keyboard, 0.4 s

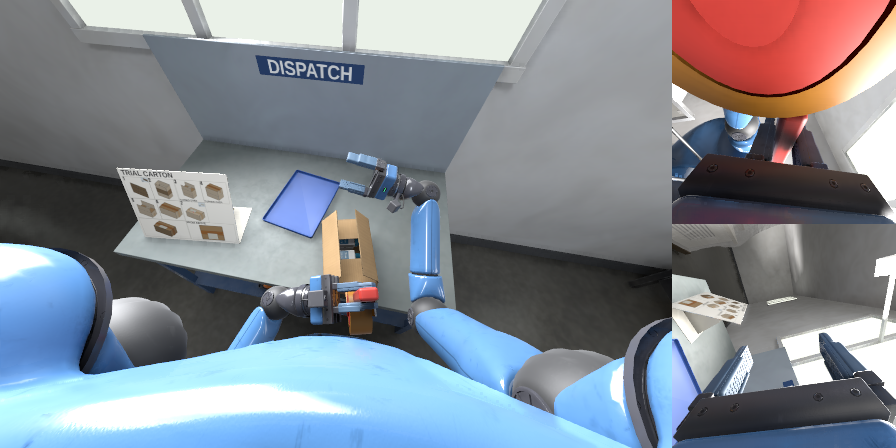R 32 439 444, -96 -18 20, 17 -98 -4, 94. L 66 448 117, 91 -42 -4, -6 -21 98, 26. Base. Camera 860, 0 85 53, 100 0 0

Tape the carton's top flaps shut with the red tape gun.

R> f37 L> f37 x26
